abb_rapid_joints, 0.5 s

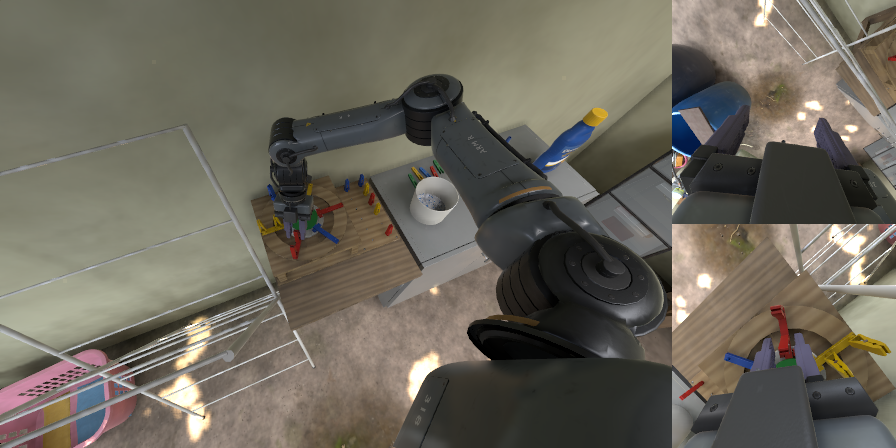R joints 82 48 -101 86 -69 15 10, 483 -259 161, -16 30 -94, 88 47 0, 30. L joints 167 46 -126 128 -82 53 159, 320 250 554, 0 0 -100, 0 -100 0, 94. Torso joints 528. Base. Head -55 62. Camera 197 -53 835, 27 -39 -88, -82 -58 0
T_ROB_R: MoveAbsJ [81.9,47.5,-100.8,85.7,-69.4,15.4,10.3], vmax, fine, tool0;
T_ROB_R: g_MoveTo 30.2;
T_ROB_L: MoveAbsJ [167.2,45.7,-126.1,128.1,-82.4,53.4,158.8], vmax, fine, tool0;
T_ROB_L: g_MoveTo 94.0;
Set_torso [528.1];
Set_base [0.0,0.0,0.0];
Set_head [-54.7,61.7];

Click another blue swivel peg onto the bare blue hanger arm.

T_ROB_R: MoveAbsJ [84.8,55.4,-96.1,92.7,-71.8,15.1,19.7], vmax, fine, tool0;
T_ROB_R: g_MoveTo 42.2;
T_ROB_L: MoveAbsJ [167.2,45.8,-126.0,128.2,-82.3,53.4,158.9], vmax, fine, tool0;
Set_base [0.1,0.0,0.0];
